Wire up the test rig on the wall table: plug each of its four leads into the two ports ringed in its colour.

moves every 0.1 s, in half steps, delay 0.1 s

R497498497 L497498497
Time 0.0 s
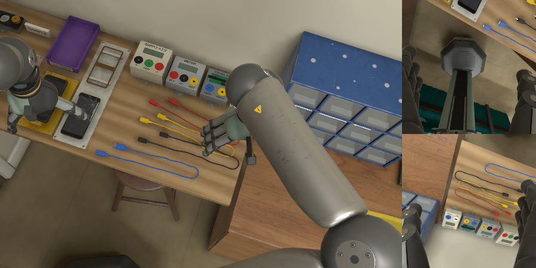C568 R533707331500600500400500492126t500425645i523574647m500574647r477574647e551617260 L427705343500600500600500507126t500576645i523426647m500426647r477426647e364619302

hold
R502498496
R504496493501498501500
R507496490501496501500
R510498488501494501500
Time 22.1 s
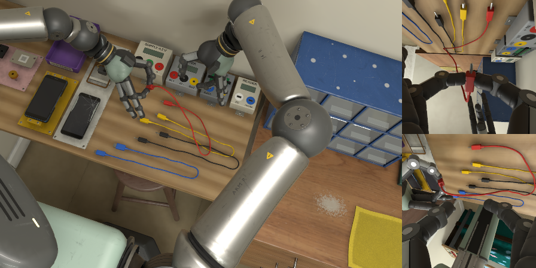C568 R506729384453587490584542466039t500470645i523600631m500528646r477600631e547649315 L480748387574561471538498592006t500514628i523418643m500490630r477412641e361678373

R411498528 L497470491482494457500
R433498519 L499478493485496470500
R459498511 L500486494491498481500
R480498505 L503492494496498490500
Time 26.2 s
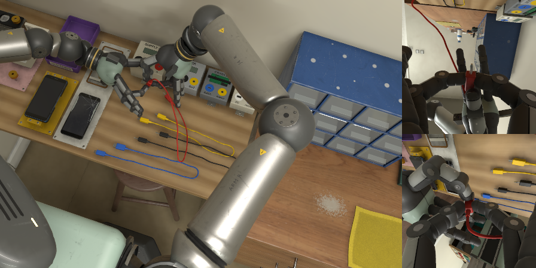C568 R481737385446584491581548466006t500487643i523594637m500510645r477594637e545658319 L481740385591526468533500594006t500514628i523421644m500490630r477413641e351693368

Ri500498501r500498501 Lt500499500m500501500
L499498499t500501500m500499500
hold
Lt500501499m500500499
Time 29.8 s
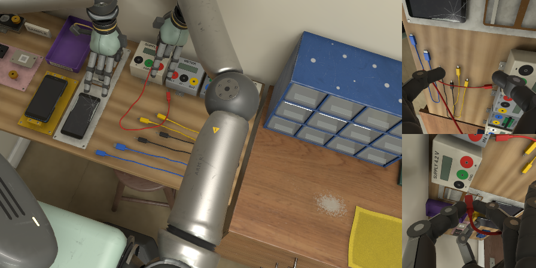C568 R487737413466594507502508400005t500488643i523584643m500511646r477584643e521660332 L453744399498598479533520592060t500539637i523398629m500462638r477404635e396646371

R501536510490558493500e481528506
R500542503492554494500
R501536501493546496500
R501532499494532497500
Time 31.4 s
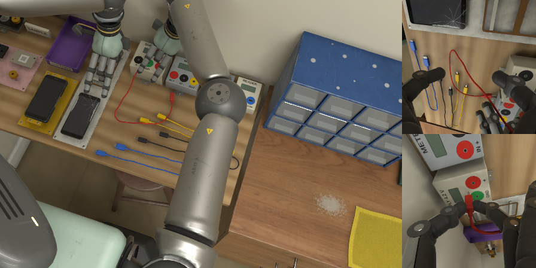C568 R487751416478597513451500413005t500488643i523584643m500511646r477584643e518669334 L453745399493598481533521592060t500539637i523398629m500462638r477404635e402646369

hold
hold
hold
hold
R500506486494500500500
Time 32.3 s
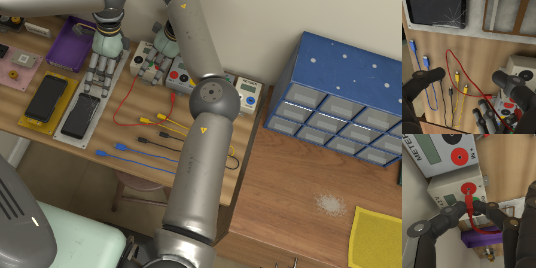C568 R488754414478597508451496413005t500488643i523584643m500511646r477584643e515670335 L453745399493598481533521592060t500539637i523398629m500462638r477404635e402646369

R497504497
R496502496
hold
hold
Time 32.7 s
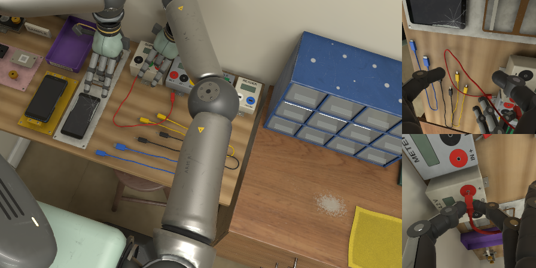C568 R487755414478597507451496413005t500488643i523584643m500511646r477584643e514670335 L453744399493598481533521592060t500539637i523398629m500462638r477404635e402646369

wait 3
R499498493
hold
hold
R500498494
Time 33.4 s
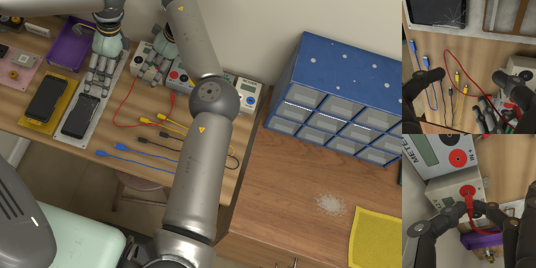C568 R487755414478597508451496413005t500488643i523584643m500511646r477584643e515670335 L453745399493598481533521592060t500539637i523398629m500462638r477404635e402646369

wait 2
R497502497
R496506498
R493508498
R496506498
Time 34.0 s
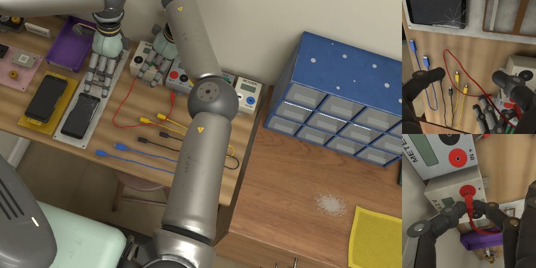C568 R487756414478597507451496413005t500488643i523584643m500511646r477584643e514670335 L453745399493598481533521592060t500539637i523398629m500462638r477404635e402646369

R499506496
R502506493
R502508493
R502510493
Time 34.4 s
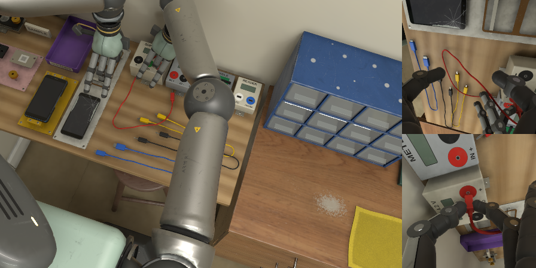C568 R486757414478597508451496413005t500489642i523584643m500511646r477584643e513671336 L453744399493598481533521592060t500539637i523398629m500462638r477404635e402646369

hold
hold
hold
hold
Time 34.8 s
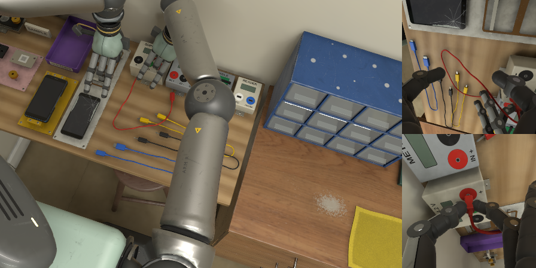C568 R487759414478597508451496413005t500489642i523584643m500511646r477584643e513672336 L453745399493598481533521592060t500539637i523398629m500462638r477404635e402646369

hold
hold
hold
hold
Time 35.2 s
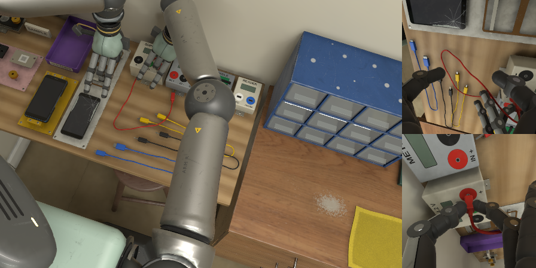C568 R487759414478597508451496413005t500489642i523584643m500511646r477584643e513672336 L453745399493598481533521592060t500539637i523398629m500462638r477404635e402646369

R502508496497500500500
R502512496494500500500
R500514494
R500518494
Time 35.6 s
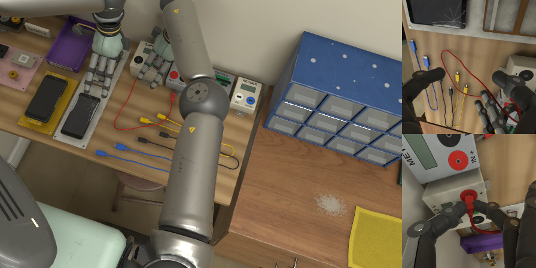C568 R487759415478597506451494413005t500489642i523584643m500511646r477584643e509673336 L453744399493598481533520592060t500539637i523398629m500462638r477404635e402646369

R502522493
R502526493
R504520493
R503520492
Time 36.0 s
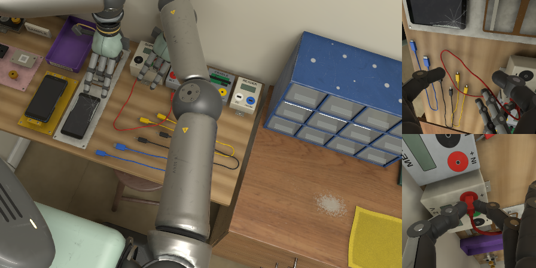C568 R487761415478597506451494413004t500490642i523584643m500512646r477584643e507674337 L453744399493598481533520592060t500539637i523398629m500462638r477404635e402646369

hold
hold
R503514492t500523488i500505497m500459472r500505497 Lt500498497m500502498r500493494
R503506492t500514493m500470482 Lt500495492m500505493
R503502492t500496501i500510493m500495496r500510493 Lt500492492m500508492
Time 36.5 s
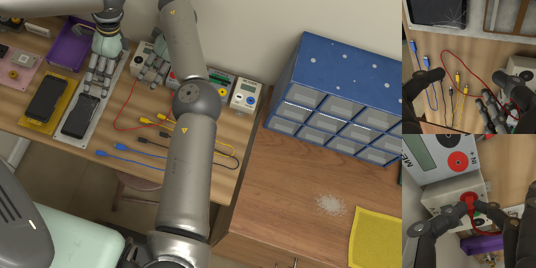C568 R487761415478597506451494413004t500490642i523584643m500512646r477584643e507674337 L453745399493598481533520592059t500539637i523398629m500463638r477404635e402647369

R502498493t500483503i500513491m500514500r500513491 Lt500490495m500510495
R502482493t500481503m500517501 Lm500510498
R499464493503500500500t500483502i500509493m500518501r500509493 Lt500495499m500505500
R496454490510500496500t500491501m500508501 Lt500496500m500505500
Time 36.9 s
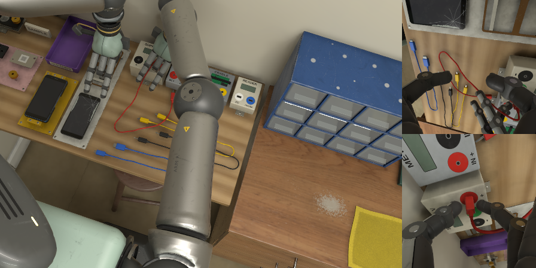C568 R487759415478597505451493413025t500478644i523594636m500521646r477594636e508673337 L453745400493598481533521592038t500529629i523398629m500473631r477399631e402646369

R493450487517500489500t500497500m500502500 Lt500496501m500505500
R495446486526500484500i500504497m500499500r500504497 Lt500498500m500501499
R493448484536500480500i500504496r500504496e580482469 Lt500495499i500502502m500505497r500500499
R495450480540496479500i500504496m500499500r500504496 Lt500499500i500499500m500501500r500498498
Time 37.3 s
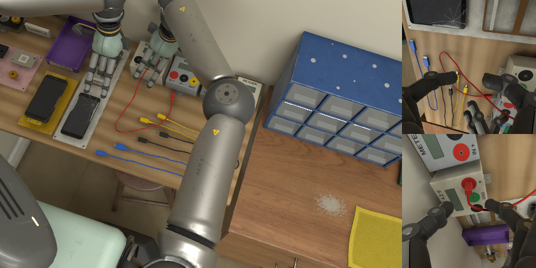C568 R486749413485597517451508413041t500470645i523599633m500529647r477599633e524666332 L453744399493598481533521592029t500525629i523398629m500479631r477399631e402646369

R505450473536484480500 Lm500500501
R518454467526468484500 L500500497500502500500t500496498i500501501m500507498r500498498
R535470459510452490500 L510504496501510499500t500499500i500500499m500500501r500497497
R548484458496444496500 L526508495503518497500t500497499i500500499m500504499
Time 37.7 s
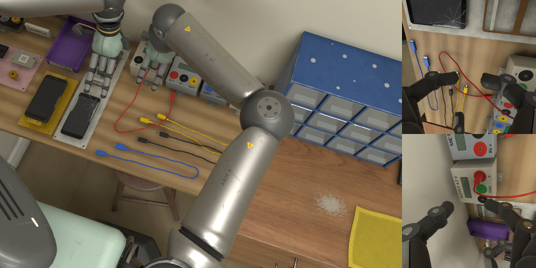C568 R488738409495591541465537414040t500470645i523602629m500528646r477602629e540661324 L453744399493598481533521592025t500523628i523398630m500481630r477401632e402646369

R554490458490440498500 L541510494503528494500t500500501i500498498m500497501r500497498
R552488456489440497500 L554516493504540493500i500498498
R551486455489440497500 L563520491506550492500m500497501r500496496
R550486456490438498500 L570522490505554490500e567524481
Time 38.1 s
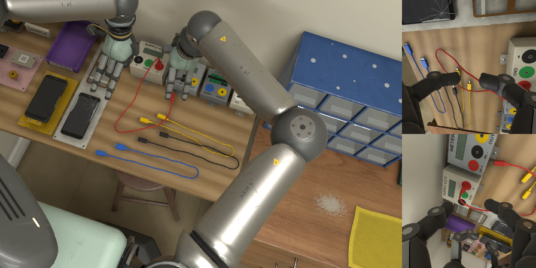C568 R499736400482593532506533406040t500470645i523603629m500528646r477603629e551659314 L462747399493598484552517583023t500522629i523401632m500481630r477400631e409647367

R551486458494440503500 L573520490505556490500r500498498e563536482
R551488458498440507500 L574522491506556489500i500497498e561540481
R552488456501440510500 L574524491506556489500e560538477
R550488456502440511500 L571522491506556489500i500496496e560544474
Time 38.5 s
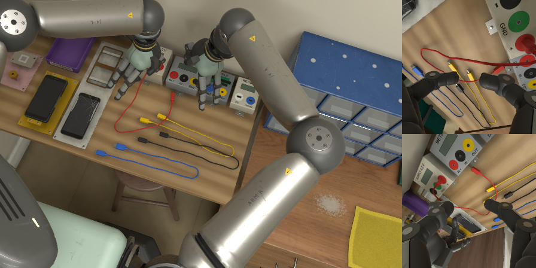C568 R510733390469594516546529416040t500470645i523603629m500528646r477603629e556655308 L478752397494599491583510555024t500522629i523401633m500480630r477397629e422653363

R548488458504440513500 L567526490506556492500e557550474
R547488459504442513500 L558532492506554492500i500498498e553548472
R541490465502448511500 L541538494506548492500e536546477
R532492470503456509500 L524540497506540495500e524544488
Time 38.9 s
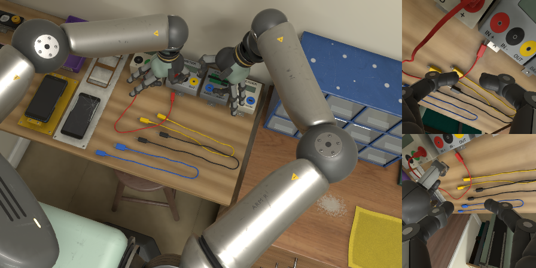C568 R521731381456590501574537444040t500470645i523603629m500528646r477603629e558652304 L493758396498600496599503517024t500522629i523398629m500480630r477397629e434662358

R521492478501468504500 L513532496504528496500
R513494485500478503500 L506520495503518497500
L500508497
hold
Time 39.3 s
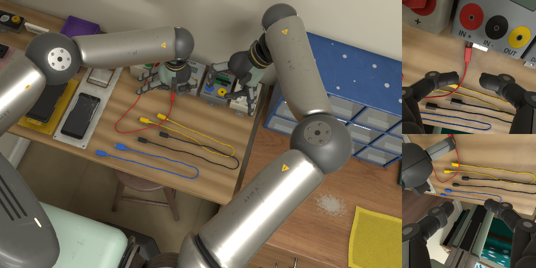C568 R527729376453587490584542465040t500470645i523603629m500528646r477603629e554649307 L498766395500600500600500494024t500522629i523397629m500480630r477397629e437668356

L497498497500500500500
hold
hold
hold
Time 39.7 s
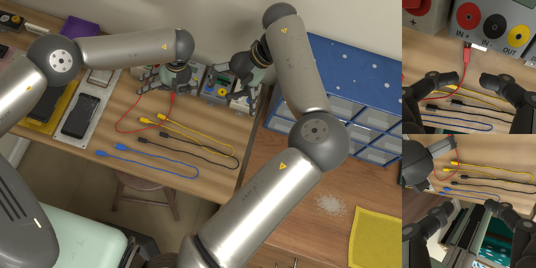C568 R528729376453587490584542466040t500470645i523603629m500528646r477603629e554648308 L498766395500600500600500493024t500522629i523397629m500480630r477397629e437668356

hold
R494500497 L493498498
R493500498 L490498498
hold
hold
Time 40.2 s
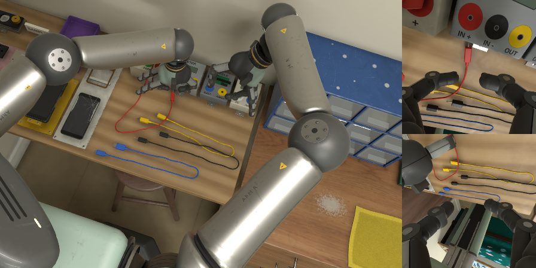C568 R527730376453587489584542466040t500470645i523603629m500528646r477603629e554649308 L497766396500600500600500493024t500522629i523397629m500480630r477397629e437668356

hold
L496514498
L493530498500502500500e510540493
L493544498e513550491
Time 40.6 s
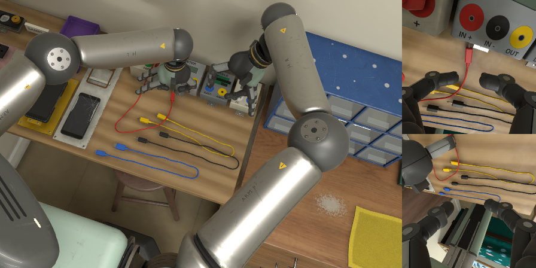C568 R527730376453587489584542466040t500470645i523603629m500528646r477603629e554649308 L497767396500600500600500493024t500522629i523397629m500480630r477397629e437668356

L493548501501502499500e510550490
L494544500e513542491
L494534497e515532489
L496526496e513528488
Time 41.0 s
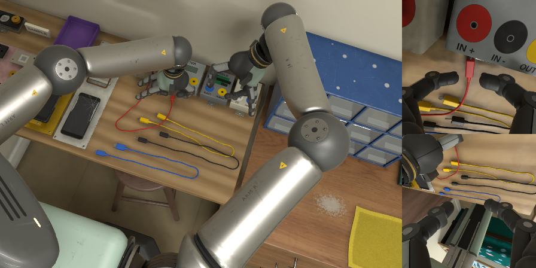C568 R527730376453587489584542466040t500470645i523603629m500528646r477603629e554648308 L497777396500600500600500491024t500522629i523397629m500480630r477397629e438677355

L494518497e510526488
L494510497e509520492
L496502498500500500500e507508493
hold
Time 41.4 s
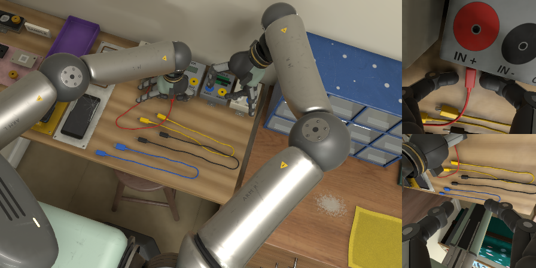C568 R527730376453587490584542466040t500470645i523603629m500528646r477603629e554648308 L497782396500600500600500491024t500522629i523397629m500480630r477397629e439681354

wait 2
Lr500501501
Lt500497501m500503501
L494502497t500496501m500505501
Lt500496500
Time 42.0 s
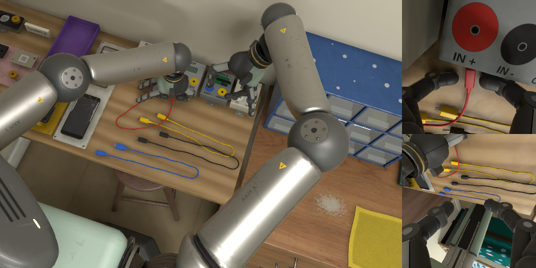C568 R527730376453587490584542466040t500470645i523603629m500528646r477603629e554649308 L497782396500600500600500491023t500521628i523397629m500480630r477397629e439681353

Lt500496500m500505500
Lm500505500
Lt500497500m500505500
Lt500497500m500505500
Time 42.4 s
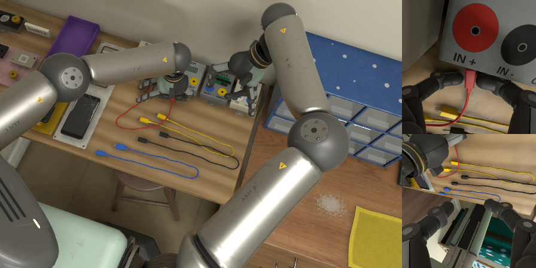C568 R527730376453587489584542466040t500470645i523603629m500528646r477603629e554649308 L497782396500600500600500491013t500517628i523397629m500486630r477397629e439681353

Lt500497500m500505500
Lt500499499i500501501m500503498
Lt500494497i500504504m500511494r500505504
Lt500489494i500506505m500517489r500506505
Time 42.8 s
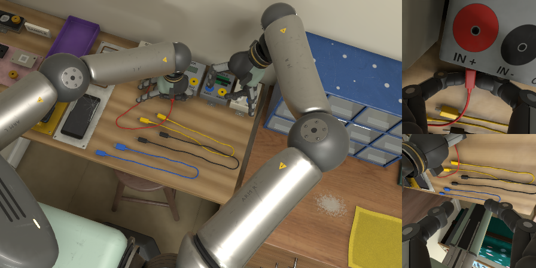C568 R527730376453587489584542466040t500470645i523603629m500528646r477603629e554649308 L497782396500600500600500491009t500516629i523397629m500489630r477397629e439681353

Lt500488493i500506505m500519488r500506505
Lt500489494i500506505r500506505
Li500506505r500506505
L499500496i500506505r500506505
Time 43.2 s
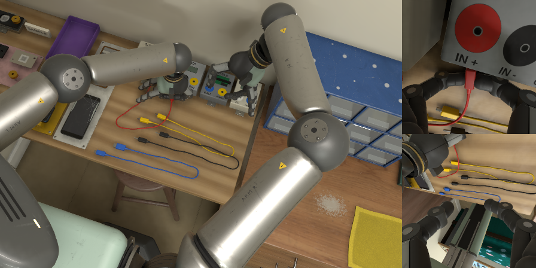C568 R527730376453587489584542466040t500470645i523603629m500528646r477603629e554649308 L496782396499600500600501491006t500514627i523401632m500490630r477399630e440681353

Lt500489494i500506505m500519488r500506505
L499496496i500507506r500506505
L499488496i500509506r500506505
L497482497r500506505
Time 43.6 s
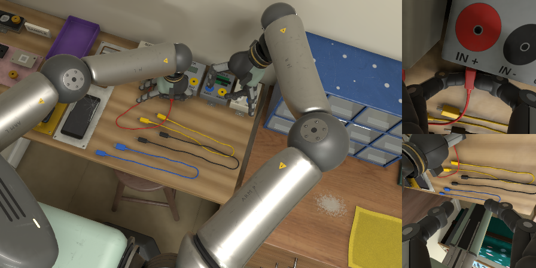C568 R527730376453587489584542466040t500470645i523603629m500528646r477603629e554649308 L496781396499600500600501491006t500514627i523404635m500490630r477401632e440681353

L497476497r500507505
L496464498r500507505
L496444498500498497500
L490436495493490490500r500505503
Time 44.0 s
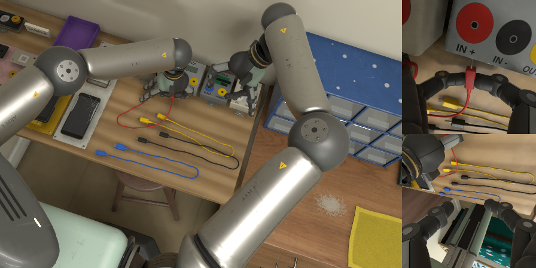C568 R527730376453587489584542466040t500470645i523603629m500528646r477603629e554649308 L496776396500600500600500491006t500514627i523415643m500490630r477409639e438676355

L480438491484476480500
L473448489476464471500
L472458488471458466500r500503501
L474466486471458466500
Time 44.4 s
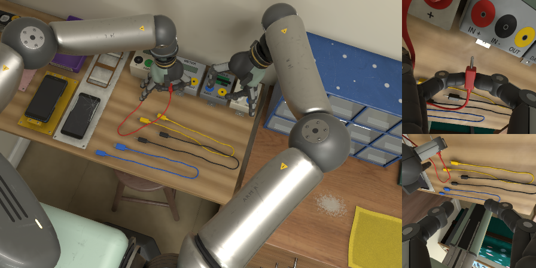C568 R527730376453587490584542466040t500470645i523603629m500528646r477603629e554648308 L494763395514599491599487508006t500514627i523416643m500490630r477414642e421667366

L476466484473458465500r500503502
R493498498 L476466484472458464500r500505502
R479498504 L475468485470458465500
R459498511 L476468486467462468500r500502501
